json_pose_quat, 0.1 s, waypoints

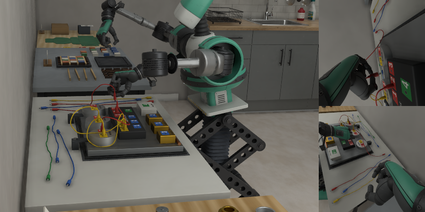R 396 -371 264, -40 15 -90, 76 61 -24, 11, tips 17 28 107, 17 66 108, 6 43 74, -10 40 66, -21 39 60. L 453 18 123, 55 57 -61, -74 67 -4, 1, tips 18 -34 106, 19 -56 108, 6 -45 64, -10 -43 57, -21 -42 52. Base. Camera 766 1971 680, -24 -93 -29, -97 24 4
{"right": {"position": [0.396, -0.371, 0.264], "rotation": [0.219, -0.441, -0.870, 0.026], "gripper": 0.011, "thumb": [0.017, 0.028, 0.107], "index": [0.017, 0.066, 0.108], "middle": [0.006, 0.043, 0.074], "ring": [-0.010, 0.040, 0.066], "little": [-0.021, 0.039, 0.060]}, "left": {"position": [0.453, 0.018, 0.123], "rotation": [0.412, -0.374, 0.815, 0.162], "gripper": 0.001, "thumb": [0.018, -0.034, 0.106], "index": [0.019, -0.056, 0.108], "middle": [0.006, -0.045, 0.064], "ring": [-0.010, -0.043, 0.057], "little": [-0.021, -0.042, 0.052]}, "base": [0.000, 0.000, 0.000]}

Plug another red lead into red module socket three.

{"right": {"position": [0.396, -0.370, 0.265], "rotation": [0.217, -0.442, -0.870, 0.027], "middle": [0.006, 0.043, 0.073], "little": [-0.021, 0.039, 0.058]}, "left": {"position": [0.453, 0.019, 0.101], "rotation": [0.443, -0.377, 0.797, 0.162], "gripper": 0.000, "thumb": [0.019, -0.039, 0.104], "index": [0.020, -0.051, 0.106], "middle": [0.006, -0.045, 0.063], "ring": [-0.010, -0.043, 0.056], "little": [-0.021, -0.041, 0.052]}, "base": [0.000, -0.001, 0.000]}
